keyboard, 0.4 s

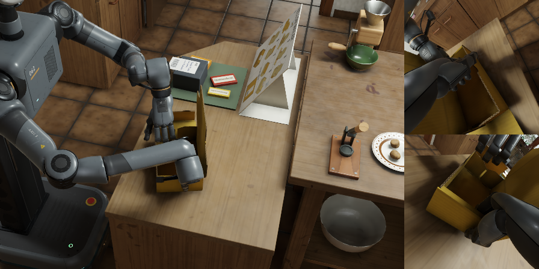R 1 1351 1081, 4 100 -1, -1 1 100, 3, tips 16 38 123, 24 57 124, 6 59 123, -14 60 120. L -83 1272 1251, 9 98 20, -12 -19 97, 0, tips 66 -95 80, 27 -81 105, 6 -85 111, -16 -79 106. Base. Camera 2179, 3 72 70, 100 -4 0

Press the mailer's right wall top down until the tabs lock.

R> x3 L> d5 f11 s91 k7 e1 l1
